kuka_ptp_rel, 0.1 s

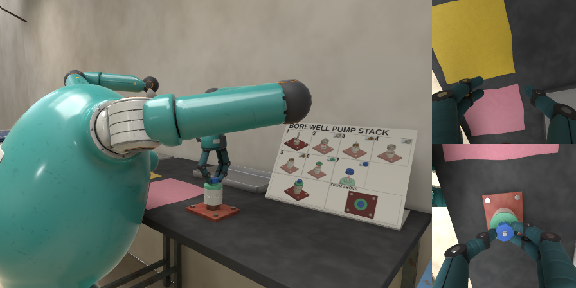R joints 108 56 -71 129 100 -89 84, 345 -79 112, 0 0 -100, 98 22 0, 20, tips 0 -19 144, 12 19 146, -12 17 145. L joints 88 121 -62 125 -67 86 28, 324 420 168, 0 0 -100, 100 0 0, 68, tips 0 43 145, 12 -42 146, -12 -42 146. Torso joints 436. Base. Camera -121 -859 356, 51 84 -15, 86 -52 1

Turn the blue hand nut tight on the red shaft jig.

R: PTP_REL {A1 0.51, A2 -0.01, A3 -0.74, A4 -0.17, A5 0.17, A6 0.39, A7 10.90}
R: GRIP(5.1)
L: PTP_REL {A1 -0.06, A2 -0.07, A3 -0.06, A4 -0.03, A5 -0.05, A6 -0.04, A7 0.00}
L: GRIP(69.1)
